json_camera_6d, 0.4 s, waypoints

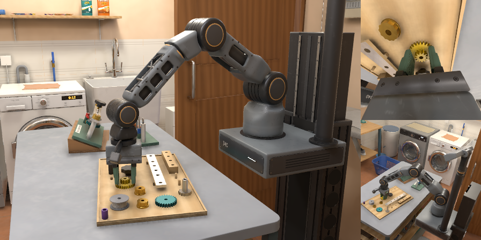R -155 162 1041, 0 97 24, -99 3 -12, 35. Base. Camera 439, 0 -97 -24
{"arm": {"position": [-0.155, 0.162, 1.041], "rotation": [0.121, 0.237, -0.964, -0.993, 0.032, -0.116], "gripper": 0.035}, "base": [0.000, 0.000, 0.000]}

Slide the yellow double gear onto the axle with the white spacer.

{"arm": {"position": [-0.155, 0.162, 1.041], "rotation": [0.121, 0.236, -0.964, -0.993, 0.032, -0.117], "gripper": 0.000}, "base": [0.000, 0.000, 0.000]}
